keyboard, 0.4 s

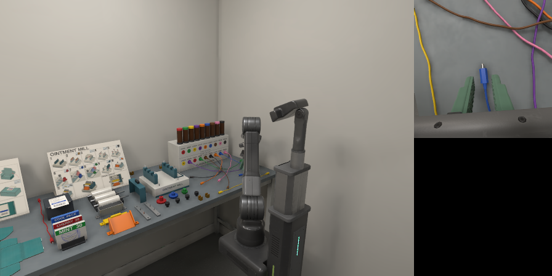R 242 679 1649, -40 89 -21, -46 0 89, 24. Base. Camera 732, 0 27 96, 100 1 0

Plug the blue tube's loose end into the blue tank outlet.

> a8 f30 s3 q2
